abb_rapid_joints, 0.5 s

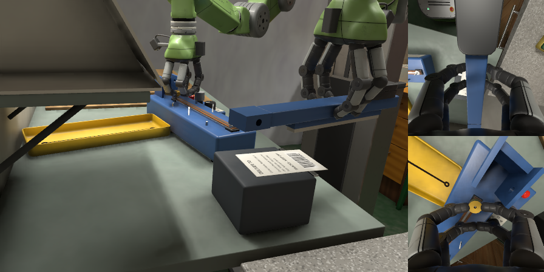R joints -21 4 48 59 126 143 -68, 512 -21 74, -2 3 -100, -83 -55 0, 16, tips 18 -17 131, 18 15 131, -18 7 127, -18 -6 127. L joints 26 -7 82 39 118 151 1, 483 396 160, 0 0 -100, 1 100 0, 29, tips 18 22 146, 18 -23 146, -18 -23 146, -18 22 146. Torso joints 821. Base. Camera 926 731 292, -50 -79 -35, -85 52 5
T_ROB_R: MoveAbsJ [-21.1,3.8,47.9,58.6,126.1,142.9,-67.9], vmax, fine, tool0;
T_ROB_R: g_MoveTo 16.0;
T_ROB_R: Set_thumb [18.4,-16.8,130.8];
T_ROB_R: Set_index [18.4,15.2,130.9];
T_ROB_R: Set_middle [-18.4,6.7,126.9];
T_ROB_R: Set_ring [-18.4,-6.5,126.8];
T_ROB_L: MoveAbsJ [26.3,-6.8,81.8,39.0,117.7,150.8,0.9], vmax, fine, tool0;
T_ROB_L: g_MoveTo 28.9;
T_ROB_L: Set_thumb [18.2,22.3,145.8];
T_ROB_L: Set_index [18.4,-22.5,145.6];
T_ROB_L: Set_middle [-18.4,-22.6,145.6];
T_ROB_L: Set_ring [-18.4,22.2,145.9];
Set_torso [821.3];
Set_base [0.0,0.0,0.0];

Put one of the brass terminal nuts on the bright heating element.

T_ROB_R: MoveAbsJ [-20.9,8.2,40.1,63.5,125.1,143.8,-34.7], vmax, fine, tool0;
T_ROB_R: g_MoveTo 1.2;
T_ROB_R: Set_thumb [18.4,-9.4,127.3];
T_ROB_R: Set_index [18.4,3.4,124.9];
T_ROB_R: Set_middle [-18.4,5.1,125.2];
T_ROB_R: Set_ring [-18.4,-4.9,125.1];
T_ROB_L: MoveAbsJ [26.2,-6.9,82.1,38.9,117.5,150.9,0.8], vmax, fine, tool0;
T_ROB_L: g_MoveTo 14.2;
T_ROB_L: Set_thumb [18.1,-10.8,128.8];
T_ROB_L: Set_index [19.4,23.4,117.6];
T_ROB_L: Set_middle [-17.4,23.5,117.6];
T_ROB_L: Set_ring [-17.4,-23.8,117.8];
Set_base [0.1,0.0,0.0];
